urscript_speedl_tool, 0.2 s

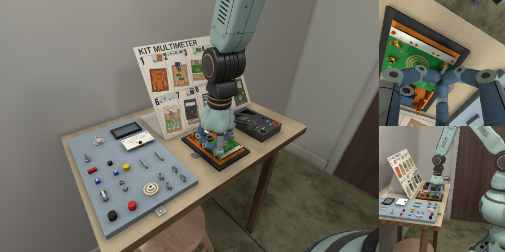R 69 381 447, -1 100 2, -82 0 -57, 3, tips 0 -12 133, 7 4 133, -7 5 133. Camera 399, -1 55 83, 100 1 0

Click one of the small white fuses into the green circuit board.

speedl(in_tool([0.000, 0.000, 0.000, 0.00, 0.00, 0.00]), a=5)
rq_move(242)
set_thumb([0.000, -0.034, 0.006])
set_index([0.051, 0.030, 0.015])
set_middle([-0.049, 0.029, 0.015])
